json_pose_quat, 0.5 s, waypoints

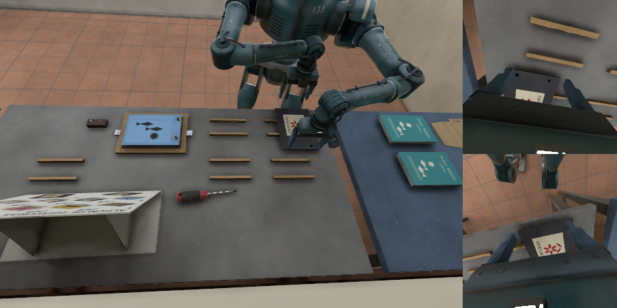R 286 76 943, 3 0 -100, -28 96 -1, 100. L 518 147 943, -2 -1 -100, 28 -96 0, 100. Base. Camera 1025 -34 1583, -51 -8 -85, -27 96 7
{"right": {"position": [0.286, 0.076, 0.943], "rotation": [0.015, -0.142, 0.990, -0.002], "gripper": 0.100}, "left": {"position": [0.518, 0.147, 0.943], "rotation": [0.004, 0.990, 0.142, -0.008], "gripper": 0.100}, "base": [0.000, 0.000, 0.000]}

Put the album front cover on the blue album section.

{"right": {"position": [0.287, 0.074, 0.942], "rotation": [0.014, -0.142, 0.990, 0.000]}, "left": {"position": [0.519, 0.145, 0.943], "rotation": [0.002, 0.990, 0.143, -0.009]}, "base": [-0.005, 0.003, 0.009]}
